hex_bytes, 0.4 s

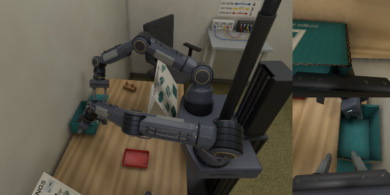R -285 800 868, -4 85 -52, -100 -7 -5, 52. L -375 873 685, -54 84 -1, -10 -8 -99, 11. Base. Camera 904, 0 67 74, 100 0 0

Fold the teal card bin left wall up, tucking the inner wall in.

5978B66668DD5C52A68788968037997BE7F979CEEE800800800
